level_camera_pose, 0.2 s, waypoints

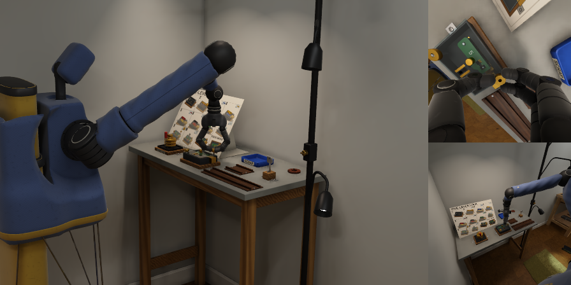R 9 734 2691, 1 100 0, 100 -1 -1, 9, tips 0 -19 158, 15 12 160, -15 12 160. Base. Camera 1658, 0 25 97, 100 -1 0
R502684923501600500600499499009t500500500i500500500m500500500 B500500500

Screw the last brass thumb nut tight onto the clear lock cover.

R502685923501600500600499499000t500505498i500496498m500497498
